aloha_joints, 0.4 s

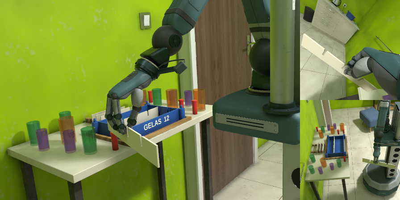R joints -74 9 132 -5 4, 177 471 183, 0 14 -99, 32 94 13, 0, tips 16 40 124, 21 53 125, 4 54 125. Torso joints 612. Base. Camera -407 915 411, 72 -66 -22, -68 -72 -8
[-1.292, 0.160, 2.295, -0.091, 0.065, 0.00, 0.016, 0.040, 0.124, 0.021, 0.053, 0.125, 0.004, 0.054, 0.125, 0.612, 0.000, 0.000, 0.000]

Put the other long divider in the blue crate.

[-1.291, 0.159, 2.296, -0.091, 0.064, 0.00, 0.020, 0.058, 0.117, 0.020, 0.040, 0.120, 0.004, 0.051, 0.124, 0.612, -0.021, 0.003, -0.248]
